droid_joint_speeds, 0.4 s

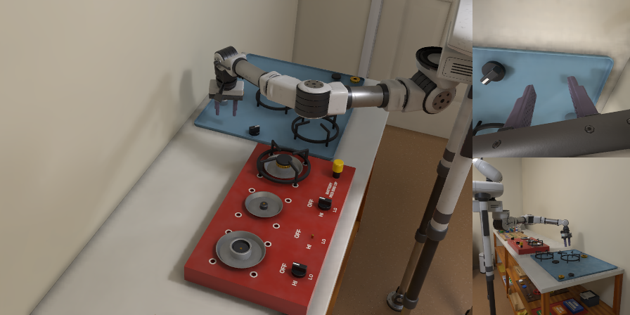R joints -41 93 97 75 80 77 -141, 864 3 75, 5 -15 -99, 95 31 0, 46. Torso joints 636. Base. Camera 280 1518 1164, 26 -74 -62, -93 -36 4

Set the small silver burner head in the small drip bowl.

[0.59, -0.08, -0.01, -0.59, -0.02, -0.02, -0.04, 0.58, 0.000, 0.000, 0.000, 0.000]
